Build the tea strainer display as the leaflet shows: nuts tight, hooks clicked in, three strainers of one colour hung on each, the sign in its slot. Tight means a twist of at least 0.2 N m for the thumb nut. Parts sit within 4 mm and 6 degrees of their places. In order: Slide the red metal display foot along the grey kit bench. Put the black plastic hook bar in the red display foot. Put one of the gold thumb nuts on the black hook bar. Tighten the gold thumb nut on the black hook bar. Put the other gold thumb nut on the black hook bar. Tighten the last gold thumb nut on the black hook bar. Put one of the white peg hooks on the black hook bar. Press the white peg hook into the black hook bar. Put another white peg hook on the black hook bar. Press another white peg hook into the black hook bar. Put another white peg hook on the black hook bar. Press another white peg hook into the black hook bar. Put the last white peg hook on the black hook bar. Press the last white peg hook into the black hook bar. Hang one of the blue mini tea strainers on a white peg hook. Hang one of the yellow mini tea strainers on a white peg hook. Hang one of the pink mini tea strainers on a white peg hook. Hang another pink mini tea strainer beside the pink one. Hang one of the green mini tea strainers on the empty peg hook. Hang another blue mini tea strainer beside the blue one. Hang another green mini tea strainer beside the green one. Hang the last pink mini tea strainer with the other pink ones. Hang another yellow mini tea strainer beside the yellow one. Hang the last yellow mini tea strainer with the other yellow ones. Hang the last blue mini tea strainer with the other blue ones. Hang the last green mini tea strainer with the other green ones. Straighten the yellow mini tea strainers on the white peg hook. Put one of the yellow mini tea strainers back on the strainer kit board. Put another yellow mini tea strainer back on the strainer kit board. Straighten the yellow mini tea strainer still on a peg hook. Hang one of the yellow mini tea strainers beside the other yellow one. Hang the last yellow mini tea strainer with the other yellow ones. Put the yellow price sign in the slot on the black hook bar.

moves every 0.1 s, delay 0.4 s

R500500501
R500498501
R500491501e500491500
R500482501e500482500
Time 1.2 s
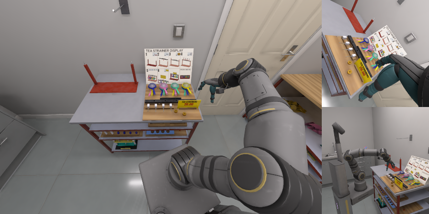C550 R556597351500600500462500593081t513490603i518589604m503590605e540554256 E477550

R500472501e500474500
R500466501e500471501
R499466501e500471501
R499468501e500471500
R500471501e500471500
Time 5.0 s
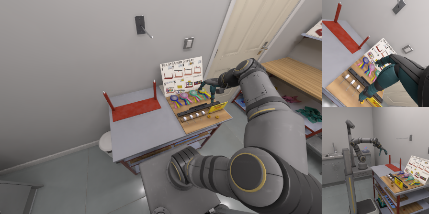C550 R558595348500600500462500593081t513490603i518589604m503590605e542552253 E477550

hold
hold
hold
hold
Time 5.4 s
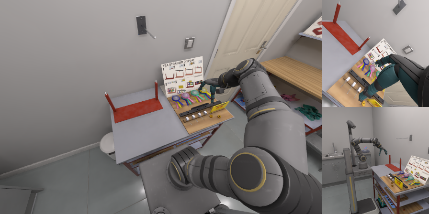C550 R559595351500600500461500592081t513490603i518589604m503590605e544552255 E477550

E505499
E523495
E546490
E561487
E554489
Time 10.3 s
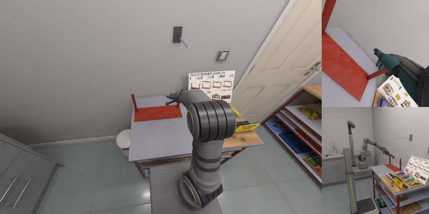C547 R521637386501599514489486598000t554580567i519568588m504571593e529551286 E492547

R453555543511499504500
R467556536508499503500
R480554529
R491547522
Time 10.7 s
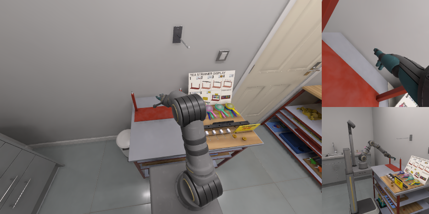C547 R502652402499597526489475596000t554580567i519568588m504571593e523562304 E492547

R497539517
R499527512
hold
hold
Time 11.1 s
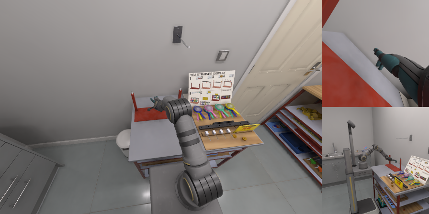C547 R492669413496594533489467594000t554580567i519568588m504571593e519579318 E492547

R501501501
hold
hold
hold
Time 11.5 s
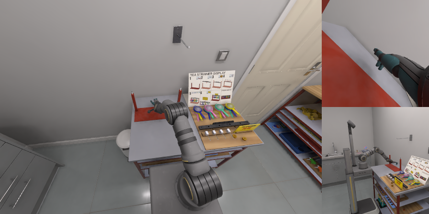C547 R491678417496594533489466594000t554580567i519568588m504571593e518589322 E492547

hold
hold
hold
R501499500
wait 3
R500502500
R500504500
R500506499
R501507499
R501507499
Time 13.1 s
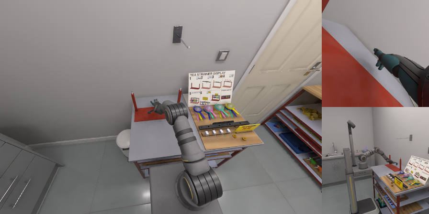C547 R491680417496594534489466593000t554580567i519568588m504571593e518591323 E492547

R501507500
R501507500
R501507500
R501507500
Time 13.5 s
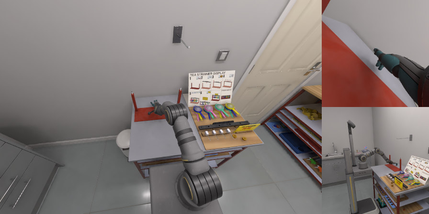C547 R491683417496594534489466593000t554580567i519568588m504571593e519593324 E492547

R500507500
R500507500
R500508500
R501508499
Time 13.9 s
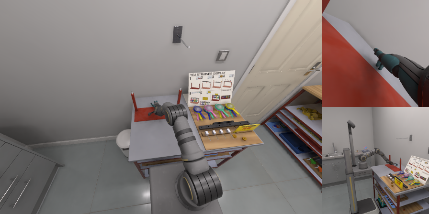C547 R491685417496594534489466593000t554580567i519568588m504571593e519594324 E492547

R501499500
hold
Rm500499502
hold
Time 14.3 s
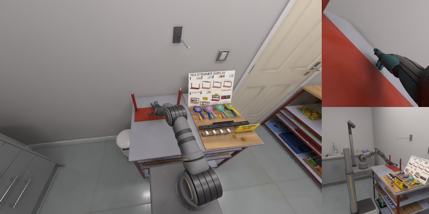C547 R491686417496594534489465593000t554580567i519568588m504571592e519596325 E492547

hold
Rm500500501
R501500499
R501501495
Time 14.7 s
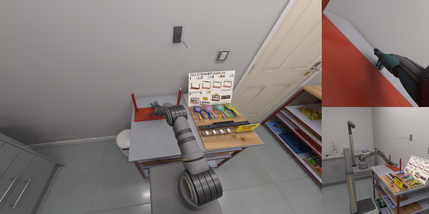C547 R491686417496594534489466593000t554580567i519568588m504570593e519596325 E492547

R502501490
R503502482
R503501476
R504501469
R505501463m500496499
R505501456i500490497m500491498
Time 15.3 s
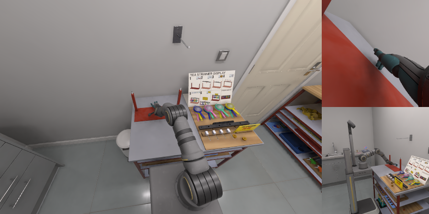C547 R491686416496594534489466593000t554580567i519568588m504572594e519595325 E492547

R505502456i500493498m500484498
R506501454i500493499m500477495
R505500458m500475494
R504493470m500473493
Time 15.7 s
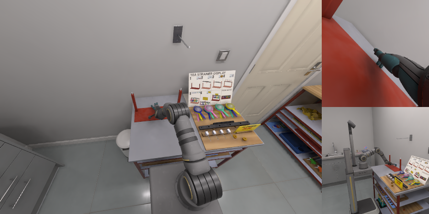C547 R492686408496594534489466593000t554580567i519572589m504583596e521590323 E492547

R502484481m500473491
R501470489i500502501m500474491
R501459492i500504501m500480490
R501458495m500502501
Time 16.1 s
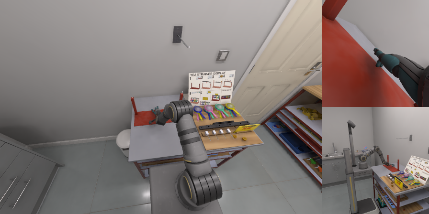C547 R494686397496594534489465593000t554580567i519565587m504585596e522584321 E492547

R501467497m500511506
R501479499m500513506
hold
Rm500504501
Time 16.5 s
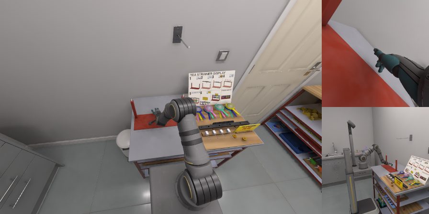C547 R494679392496594534489466593000t554580567i519565588m504558587e523577317 E492547

R500499500
hold
hold
Rt503497502i500501503
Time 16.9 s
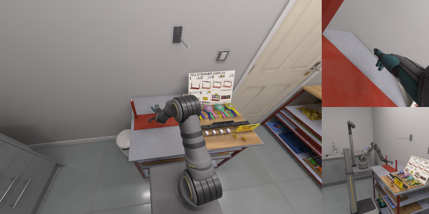C547 R494670391496594534489466593000t554580567i519567588m504569593e523571313 E492547

Rt510480513i499506510m500503503
Rt504453529i499514516m500508507
Rt480430535i498517513m500513509
Rt457427526i499514507m500516509
Rt457449512
Rt472471500i500503500
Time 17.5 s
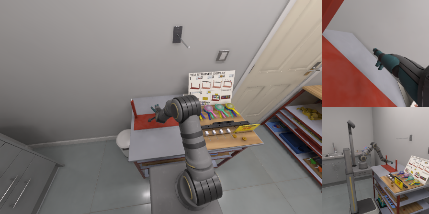C547 R494670391496594534489466593000t557576570i519569592m504571594e523570312 E492547

hold
Rt492495498
R501494500
R501484500
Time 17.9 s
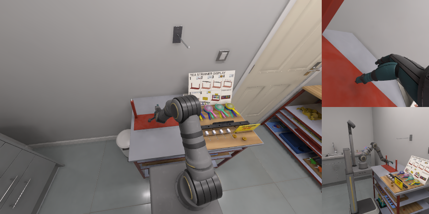C547 R494670391496594534489466593074t529502606i518588604m504588605e523570312 E492547

R501469499
R501454499
R500443497
R501437497
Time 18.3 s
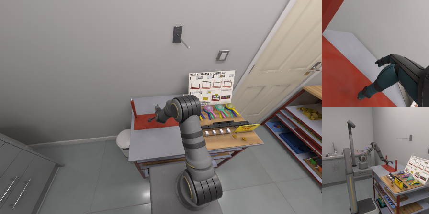C547 R494670391496594534489466593081t515490603i518589604m504590605e523570312 E492547

R501434496
R501434496
R501434496
R500436497e504482462
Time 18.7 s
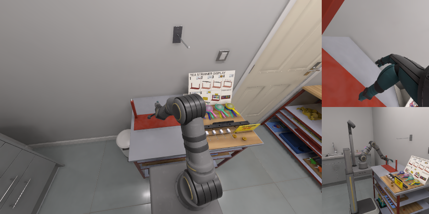C547 R494659391496594534489466593081t513490603i518589604m504590605e524563305 E492547

R500443497e508486470
R500455498
R500471498
R501484499
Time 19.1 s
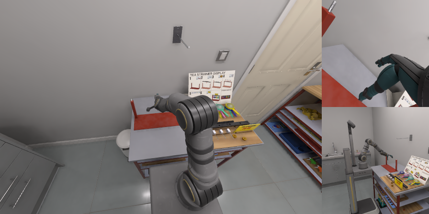C547 R495638390496594534489466593081t513490603i518589604m504590605e524555292 E492547

hold
hold
hold
hold
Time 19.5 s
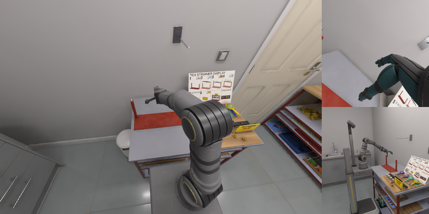C547 R494622389496594534489466593081t513490603i518589604m504590605e527551284 E492547

R501500501
R505497505501499499500
R515489513504498497500
R532477525508495494500
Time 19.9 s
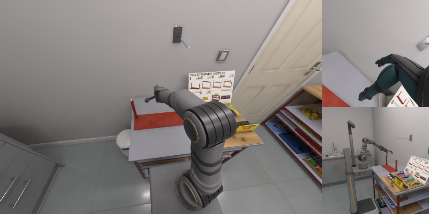C547 R494621389496594534489466593081t513490603i518589604m504590605e527551283 E492547

R555464537511493490500
R582455544513491485500
R610453544511491481500
R632460535506493480500e523504515
R644476520498496483500e528507521
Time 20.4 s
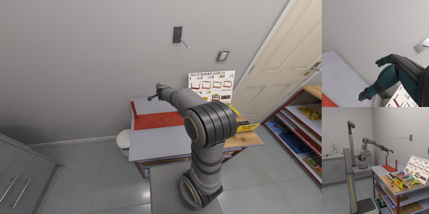C547 R500617393498592538485462591081t513490603i518589604m504590605e528551284 E492547

R647495503490500491500e533511524
R645512485484503498500e537514526
R640523468481506504500e542517524
R633528452479508507500e546518519
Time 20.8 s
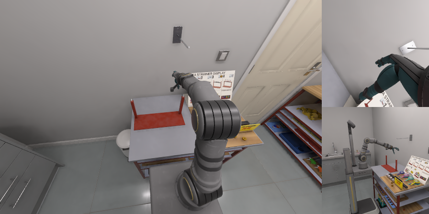C547 R533603406511587548468457585081t513490603i518589604m504590605e532551287 E492547

R624529439479510510500e548518513
R610527431479510511500e547518507
R593524428481510511500e544517502
R574520432483509510500e538515498
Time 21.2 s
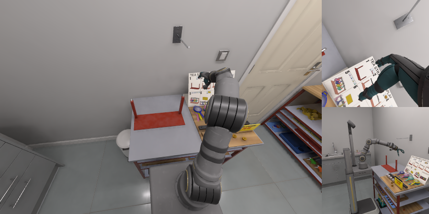C547 R578606402515593533469472591081t513490603i518589604m504590605e543555294 E492547

R555515443486508509500e530512496
R536510459490506506500e521509496
R520505476e512505498
hold
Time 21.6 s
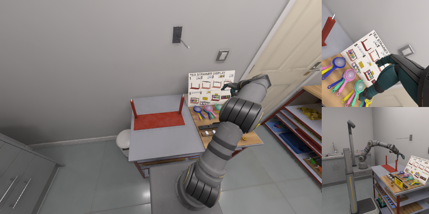C547 R612615380507599511481490598081t513490603i518589604m504590605e558561298 E492547

hold
hold
hold
hold
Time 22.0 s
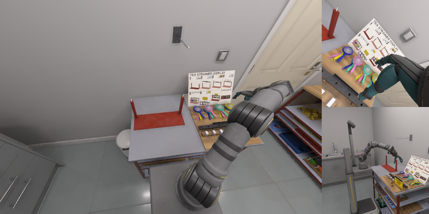C547 R624618366500600500488500599081t513490603i518589604m504590605e566564296 E492547

hold
R499500501
R498501501
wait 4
R500508500t500509502i500496501m500496500
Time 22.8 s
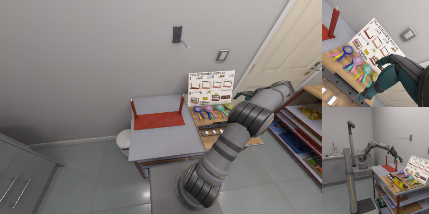C547 R624618366500600500488500599081t513490603i518589604m504590605e566564296 E492547

R500518500t500515501i500491501m500491500
R500534500500500501500t500515501i500488501m500489500
R500547501t500505500i500488500m500488500
R500556501t500504500i500496500m500494500
R500561501i500496500m499495500
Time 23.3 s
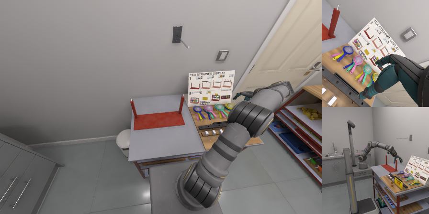C547 R624620366500600500488500599081t513493604i518587605m504588605e566564296 E492547

R500563499t500506500i500499500m499500500
R500563499t500513500i500493500m500497500
R499561500t500502500i500499500m500499500
R499558500t500497500m500498500
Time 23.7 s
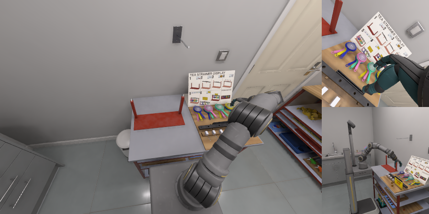C547 R624634366499600500488500599059t513504604i518575605m504576605e567566298 E492547

R500548500i500502500
R499536500
R500522500
hold
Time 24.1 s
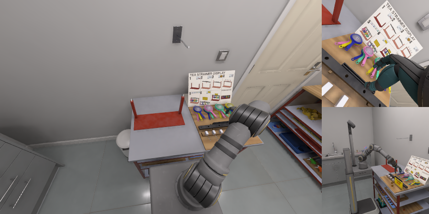C547 R624653366499600500488500599048t513512605i518571606m503574605e572571300 E492547

hold
hold
hold
hold
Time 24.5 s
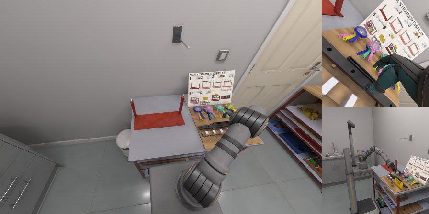C547 R624665366499600500488500599054t513506605i518573606m503573605e575577302 E492547

hold
R500507500t500503500i500499500m500499500
R500514500t500508500i500495500m500497500
R500521499t500503500i500498500m500499500
R500523500t500499500i500500499m500499500
R500522500500500499500t500496500i500502500
R500519500
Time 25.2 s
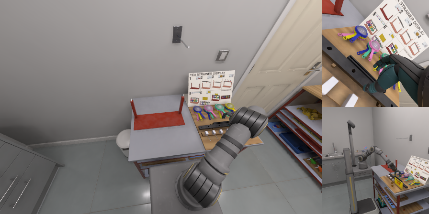C547 R624666366500600500488500599054t513506605i518573606m503573605e576577302 E492547

R500513500
hold
hold
Rt500503500i500498500m500497500
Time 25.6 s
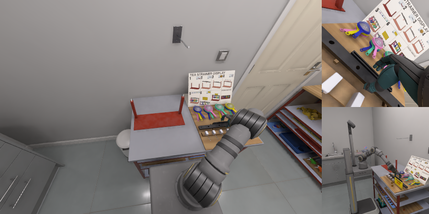C547 R624673366500600500488500599050t513509605i518571605m503572605e578581303 E492547

Rt500508500i500492500m500491500
Rt500512500i500489500m500488500
Rt500511500i500488500m500488500
Rt500506500i500494500m500497500
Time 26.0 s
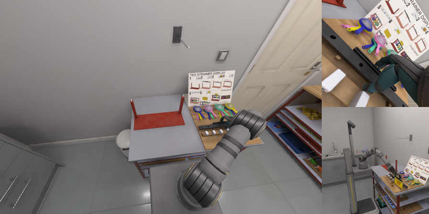C547 R624676366500600500488500599052t513507605i518572606m503572605e579582304 E492547

Rt500504499i500497499m500498499
Rt501515497i500492498m500496498
Rt502524494i499486496m500492497
Rt502525493i499485496m500491497
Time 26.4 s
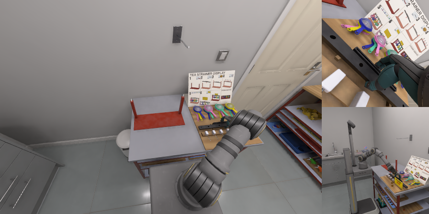C547 R624676366500600500488500599037t513514605i518563606m503563606e579582304 E492547

Rt502526493i499483496m501489497
hold
hold
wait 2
R500489500
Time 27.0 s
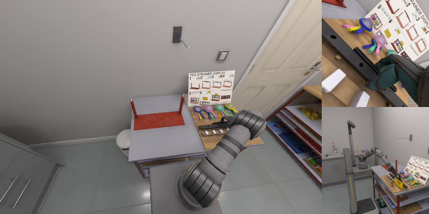C547 R624676366500600500488500599034t513515605i517562605m504562605e579582304 E492547

R500477500
R499463500
R496453501499500500500
R483446506498500501500
R467441511496500502500e464466498
R448441517494500502500
